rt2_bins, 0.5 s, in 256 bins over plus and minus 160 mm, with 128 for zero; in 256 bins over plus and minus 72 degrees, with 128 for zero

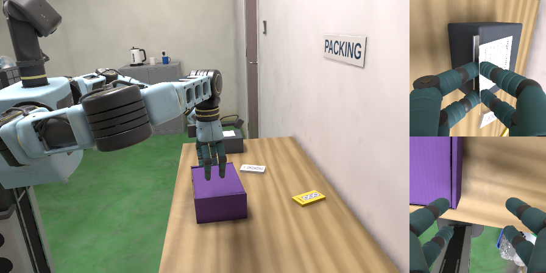R 476 -170 198, 0 0 -100, -1 -100 0, 60, tips 19 -38 131, 19 38 131, -19 39 131, -19 -38 131. L 620 436 96, 67 -15 -72, 71 -15 69, 0, tips 19 8 130, 19 -4 129, -19 -2 129, -19 9 131. Base. Camera 322 -915 548, 18 93 -33, 97 -21 -7

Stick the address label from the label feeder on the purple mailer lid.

0 127 128 128 128 128 128 117 128 128 128 128 128 128 128 128 128 128 128 128 126 121 185 129 130 120 255 128 128 128 128 127 129 128 126 129 128 128 128 128 128 128
